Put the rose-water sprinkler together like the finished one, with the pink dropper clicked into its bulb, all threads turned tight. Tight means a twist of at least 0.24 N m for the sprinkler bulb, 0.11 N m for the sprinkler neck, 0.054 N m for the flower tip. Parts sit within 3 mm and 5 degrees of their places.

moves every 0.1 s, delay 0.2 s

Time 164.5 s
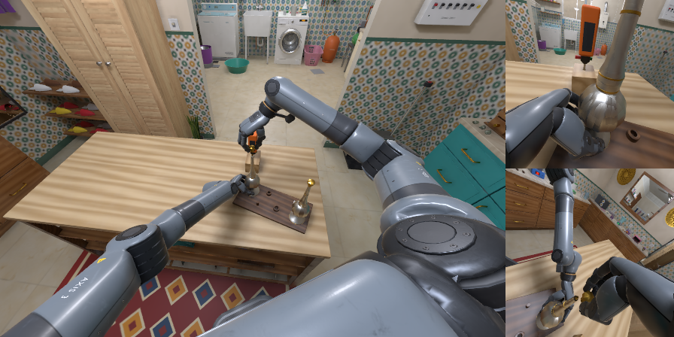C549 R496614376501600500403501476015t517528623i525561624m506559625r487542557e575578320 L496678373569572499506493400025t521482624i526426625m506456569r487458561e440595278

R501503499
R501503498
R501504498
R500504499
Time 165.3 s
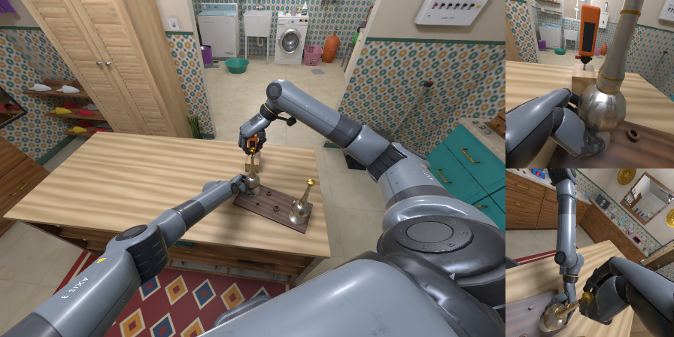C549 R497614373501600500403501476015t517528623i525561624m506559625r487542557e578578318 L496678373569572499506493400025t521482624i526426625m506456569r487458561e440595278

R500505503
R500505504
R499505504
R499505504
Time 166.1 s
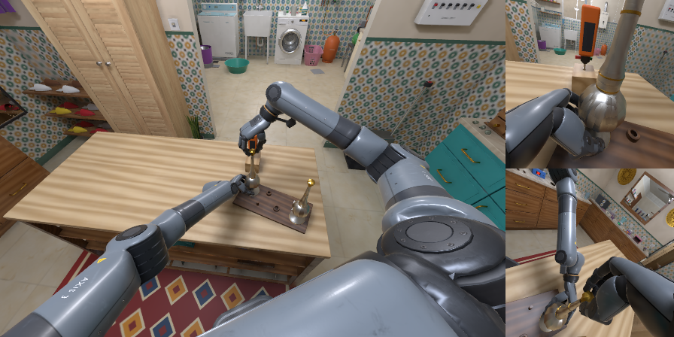C549 R497616373501600500403501476015t517528623i525561624m506559625r486542557e578579318 L496678373569572499506493400025t521482624i526426625m506456569r487458561e440595278

R500506504t502515496
R500505503
R501505503
R501505504
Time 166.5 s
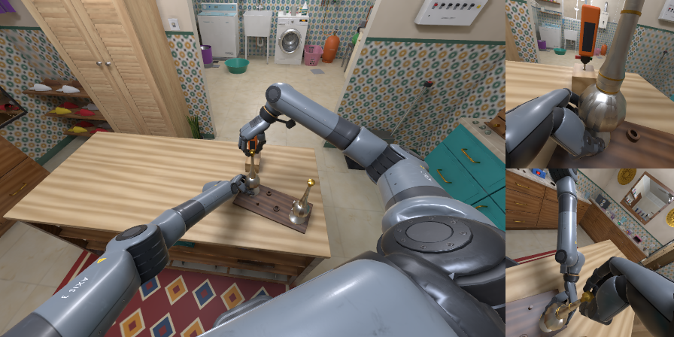C549 R497617373501600500403501476015t517528623i525561624m506559624r486543556e578579318 L496678373569572499506493400025t521482624i526426625m506456569r487458561e440595278

R500505504t501517495i500494498m500490495
R500506503m500489495
R500503504
R501503504
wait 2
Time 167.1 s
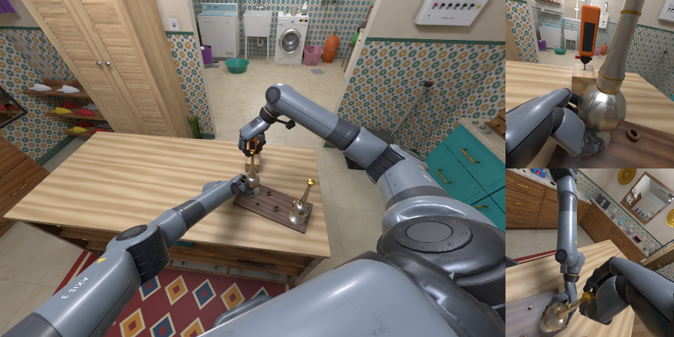C549 R497617373501600500403501476015t517528623i525561624m506559624r486543556e577579318 L496678373569572499506493400025t521482624i526426625m506456569r487458561e440595278

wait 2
R501504503500507500500
R501504503500516500500
R501504503499530499500
R501504503499543499500
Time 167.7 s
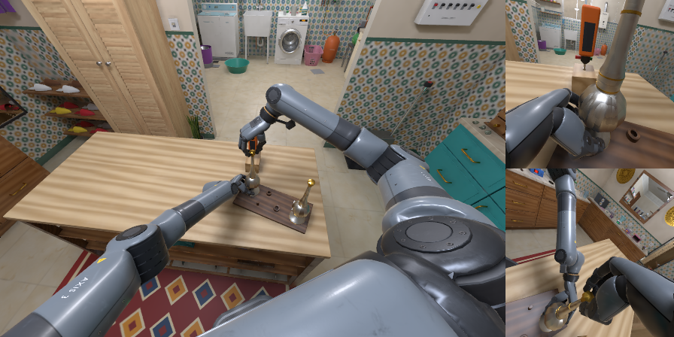C549 R497617373501600500401501483015t517528623i525561624m506559624r486543556e580580316 L496678373569572499506493400025t521482624i526426624m506456569r487458561e440595278

R501504503499549500500
R500504503500549500500
R499505503500549500500e503514490
R499505503500550500500e492520494
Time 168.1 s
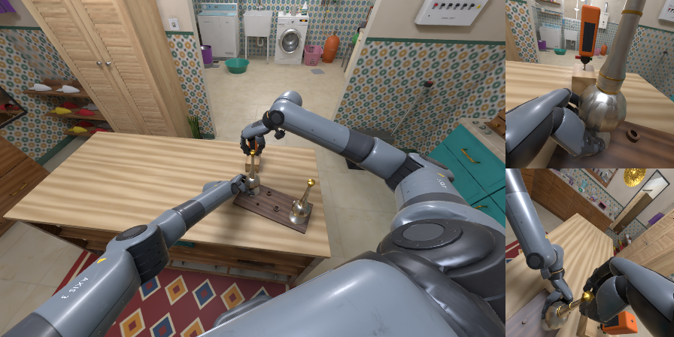C549 R497617373501600499415501553015t517528623i525561624m506559624r486543556e588581309 L496678373569572499506493400025t521482624i526426624m506456569r487458561e440595278

R499505503499550500500
R499505503499549500500
R498504503500549499500
R498504503499549499500
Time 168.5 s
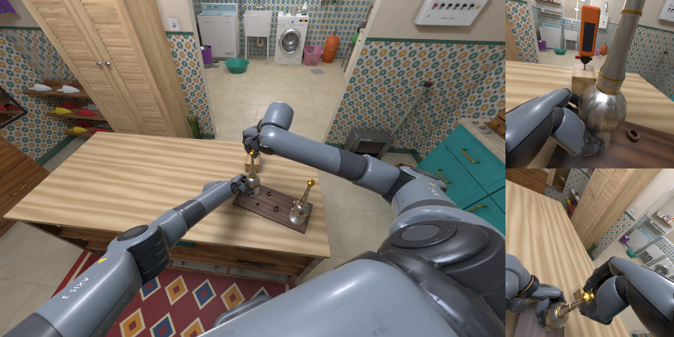C549 R497617373499600499466501594015t517528623i525561624m506559624r486543556e582590309 L496678373569572499506493400025t521482624i526426624m506456569r487458561e441595278

R498504503499549499500
R498503503499546499500
R498503503499529499500
hold
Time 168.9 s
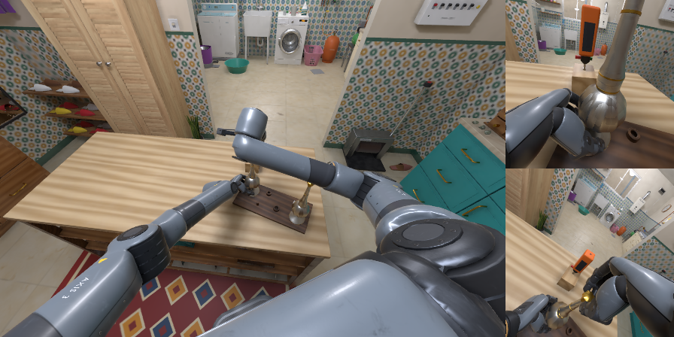C549 R496617373499600500538501593015t517528623i525561624m506559624r486543556e564597313 L495678373569573499506493400025t521482624i526426624m506456569r487458561e441595278

hold
hold
R498503503500496500500t501513497i500495499m500492496
R498503503500489500500t500504499i500498500m500497499e511494502
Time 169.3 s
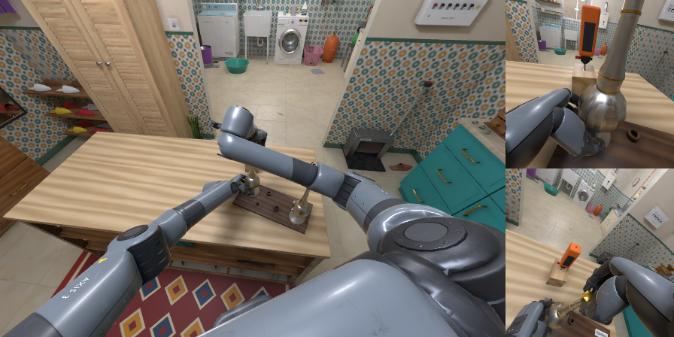C549 R496617373499600500553501585015t517528623i525561624m506559624r486543556e561597314 L495678373569573499506493400025t522482624i526426624m506456569r487458561e441595278

R498503503499473500500t500499500i500501500m500501500
R499504503499458501500t500499500i500501500m500501500
R500504503500451501500t500498500i500502500m500501500
R500503502500449501500t500498500i500502500m500502500e542481489
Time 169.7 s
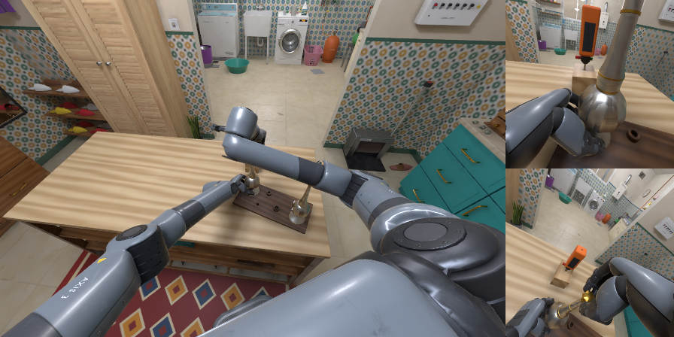C549 R496617373500600499526501597018t517527623i525562624m506560625r486543556e572594312 L495678373569572499506493400025t522482624i526426624m506456569r487458561e440595278

R500503502500450501500t500495500i500505500m500506500r500499502
R500503503500450501500t500497500i501505500m500509499r500499505
R501503504499450501500t500499500m500508499r500499505
R501503504499450501500t500501500m500504500r500499505
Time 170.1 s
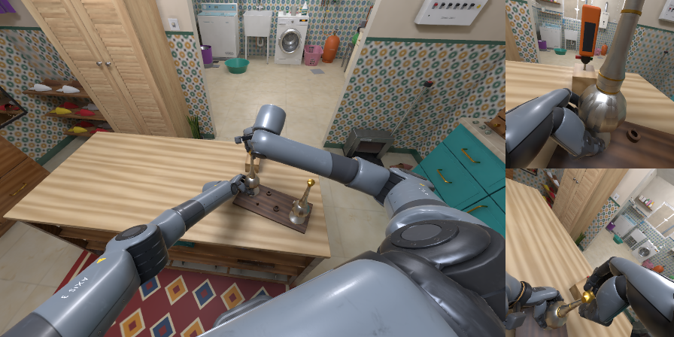C549 R496617373501600499451501587025t517524623i525566625m506565625r487542557e586585308 L495678373569572499506493400025t522482624i526426624m506456569r487458561e440595278

R501502505499450501500m500500501r500499505
R501502505499450501500r500499505
R500503505499450501500
R500503504499450501500
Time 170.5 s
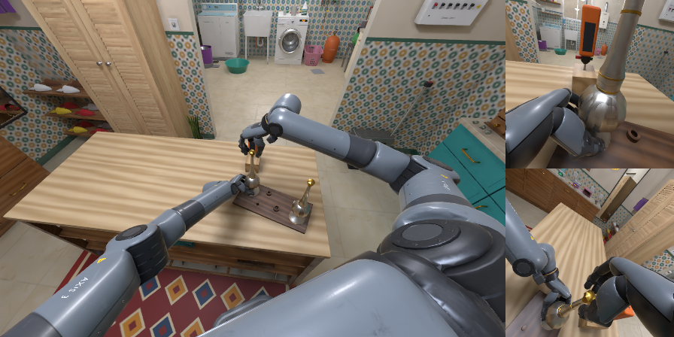C549 R497617373502600500404502529029t517524623i526569625m506570625r487541564e586578313 L495678373569572499506493400025t522482624i526426624m506456569r487458561e440595278

R500503504499449501500
R500503504499449500500
R499503504499449499500
R499503504499452499500
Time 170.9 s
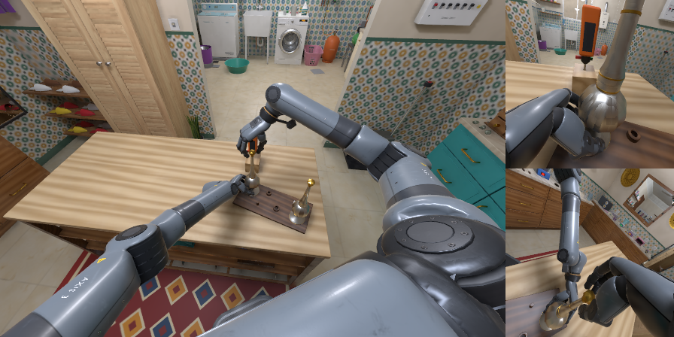C549 R497617373500600501411501454029t517524623i526569625m506570625r487540566e571577322 L495678373569572499506493400025t522482624i526426624m506456569r487458561e440595278

R499503503499470499500
R500503503499489499500
hold
hold
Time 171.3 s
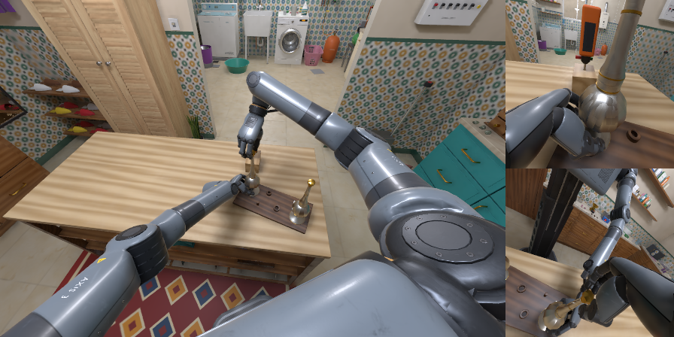C549 R497617373500600501449501414029t517524623i526569625m506570625r487540566e559574327 L496678373569572499506493400025t522482624i526426624m506456569r487458561e441595278

R500503504500502499500t500502500i500497500m500496500
R500504504500503499500t500505500i500495500m500494500
R500504503499503500500m500494499
R501503503499505500500t500504500i500496500
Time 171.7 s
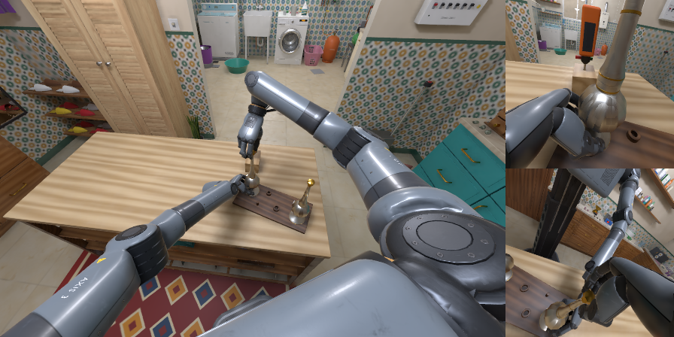C549 R497617373501600501447502415026t517525623i525568625m506568625r487540566e559574327 L495678373569572499506493400025t522482624i526426624m506456569r487458561e440595278

R501503504499511500500t500501500i500499500
R500503504500518500500t501510497i500495498m500495498r500500499
R500503503500531500500t502518494i499492497m500491496r500500497
R500504503499543500500t502519494i499491497m500491496e540505483
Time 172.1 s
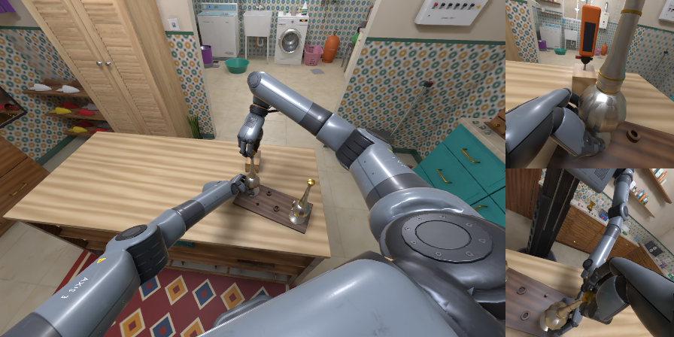C549 R497617373501600501437501423020t517528624i525564625m506564624r487540566e563575325 L496678373569572499506493400025t522482624i526426624m506456569r487458561e440595278

R501503503499547500500i499491497m500491497r500500497
R500503503500548500500r500500497
R500503503500549500500
R500503503500548501500t502516495i499492498m500492497r500500497
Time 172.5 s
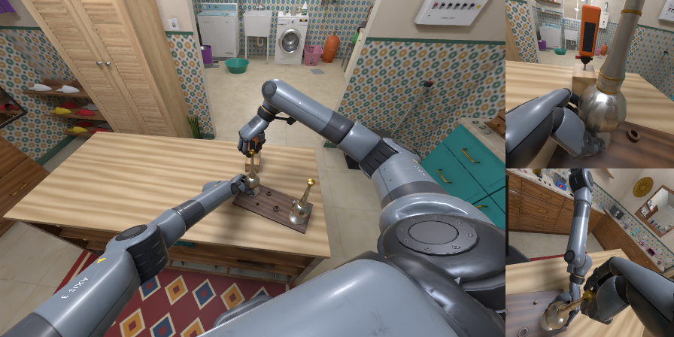C549 R497617373502600500403502476015t517531623i525563624m506562624r487541563e580577317 L495678373569572499506493400025t522482624i526426624m506456569r487458561e440595278

R499503504500548501500t502515495m500493497
R499504504499548500500t502514496i499493498r500501497
R499504503500548500500t502513496m500494498e501514491
R499504504500549500500t502512497r500501498
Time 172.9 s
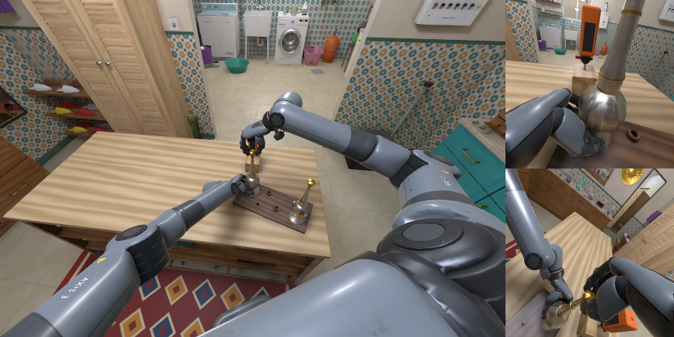C549 R497617373501600499412501547015t517531623i525563624m506562624r487541560e589578310 L495678373569572499506493400025t522482624i526426624m506456569r487458561e440595278

R499504504500549499500t502511497i500494498m500495498r500501498
R499504504500549499500
R499504505500548499500t502510497i500495499r500501499
R499504505499548499500
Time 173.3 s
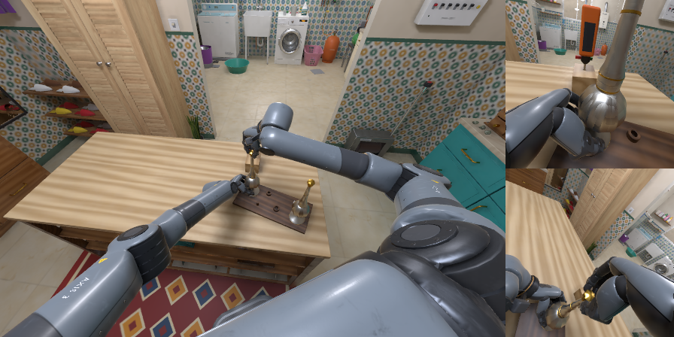C549 R496617373500600499467501594016t517530623i525563624m506562624r487542557e583588310 L495678373569573499506493400025t522482624i526426624m506456569r487458561e441595278

R499505504499549498500
R499505504499546498500e455511513
R499504504499528498500
hold
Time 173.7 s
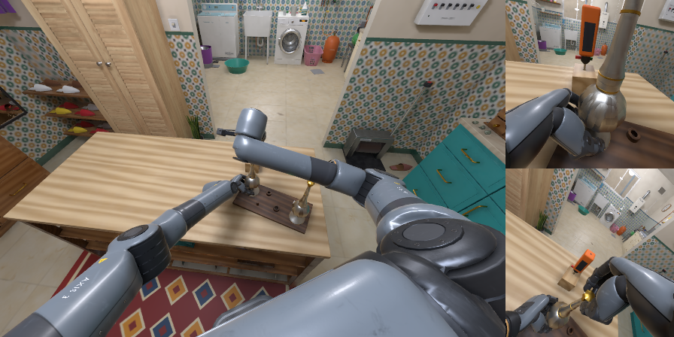C549 R496617373498600500538501592016t517530623i525563624m506561624r486543556e565595314 L495678373569573499506493400025t521482624i526426624m506456569r487458561e440595278

hold
R500504503500496500500t501508498i500496499m500497499
R499504504500490500500t500503500i500499500m500499500
R500504504499474500500t500499500i500501500m500501500
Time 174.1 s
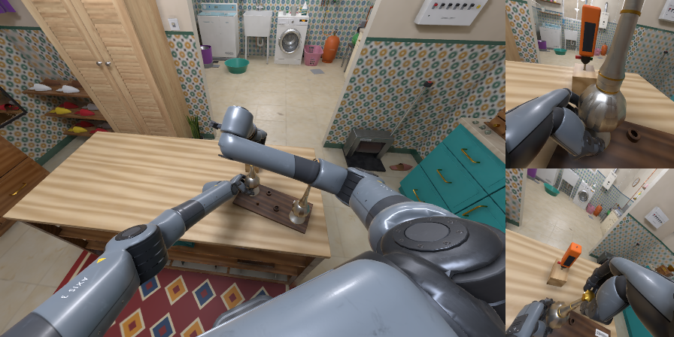C549 R496617373499600500551500586016t517530623i525563624m506561624r486543556e563595315 L495677373569572499506493400025t522482624i526426624m506456569r487458561e440595278

R500504503499458500500t500499500i500501500m500501500
R501504503500451500500t500498500i500502500m500502500e544482489
R501504503500450501500t500498500i500503500m500502500e541478489
R501503503500450501500t500497500i500503500m500503500
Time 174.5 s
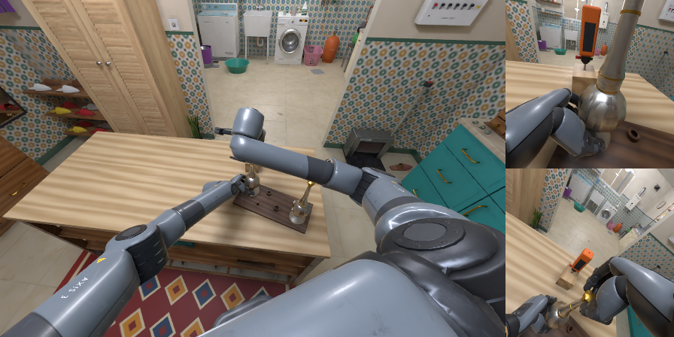C549 R496617373500600499497501600020t517528623i525564625m506563624r486543556e577590312 L495678373569573499506493400025t522482624i526426624m506456569r487458561e440595278

R501503503500449501500t500498500
R501502504499450501500t500499500i500502500m500503500r500499502
R501502505499449501500r500499504
R501502505500450501500r500499505
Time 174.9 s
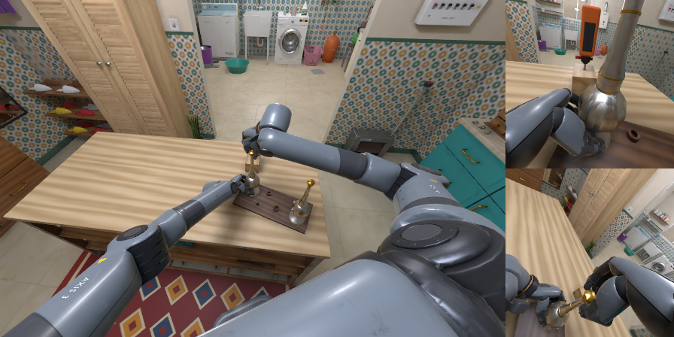C549 R497618372502600499435502576025t516525623i525567625m506566624r486543556e589580309 L495678373569572499506493400025t522482624i526426624m506456569r487458561e441595278

R501502505500450501500i500501500m500501500r500499505
R500502504499450501500r500499505
R499502504499449501500r500499505
R499503504499449501500t500499500
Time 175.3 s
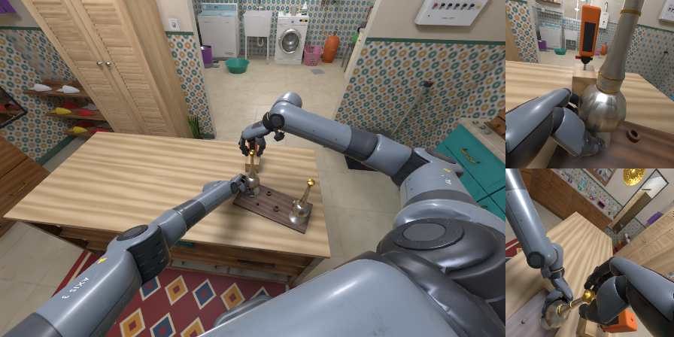C549 R497618373502600501401502511027t516525623i525569625m506568624r487541562e584576315 L495678373569573499506493400025t522482624i526426624m506456569r487458561e441595278

R499503504499449500500m500501500
R499503504499449499500
R499503503499452499500
R500503503499470499500
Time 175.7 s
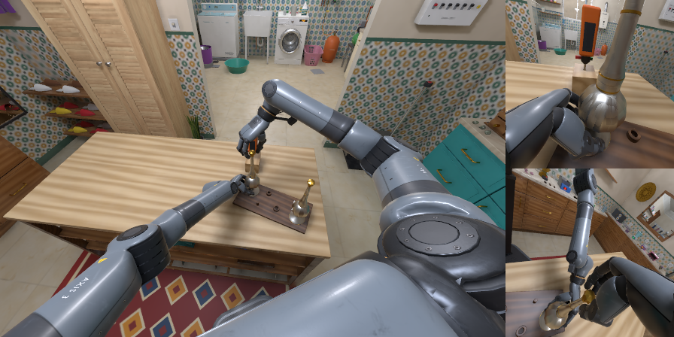C549 R497618373500600502421501438028t516524623i526569625m506569624r487540566e566575325 L495678373569573499506493400025t522482624i526426624m506456569r487458561e441595278

hold
hold
hold
R500503504
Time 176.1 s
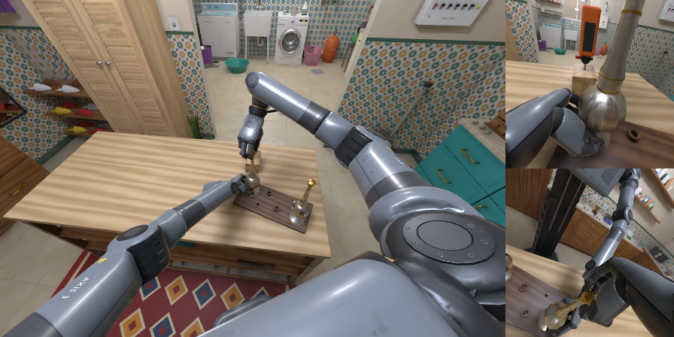C549 R497617373500600501448501415028t516524623i526569625m506569624r487540566e559573327 L495678373569572499506493400025t522482624i526426624m506456569r487458561e441595278

hold
Rt500505500i500495500m500496500
R500503503499501500500
R500503504499503500500i500495500m500496500
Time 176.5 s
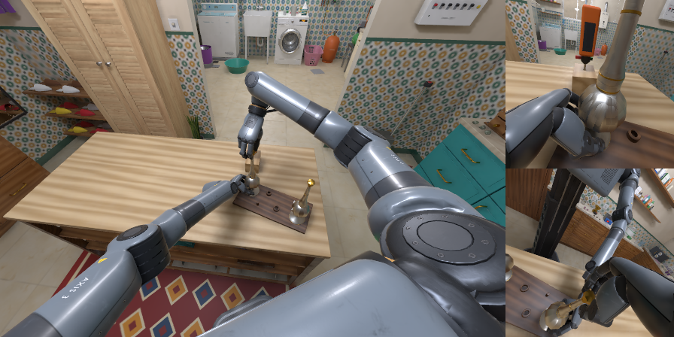C549 R497617373501600501448501415028t516524623i526569625m506569624r487540566e559573327 L496678373569572499506493400025t522482624i526426624m506456569r487458561e441595278

R500504504500504500500t500499500i500499500m500501500
R500504503500507500500t501507498i500497499m500498499r500500499
R500503503500514500500t502516495i499493497m500494497r500500497
R500503504499525500500t501512497i500495498m500495498
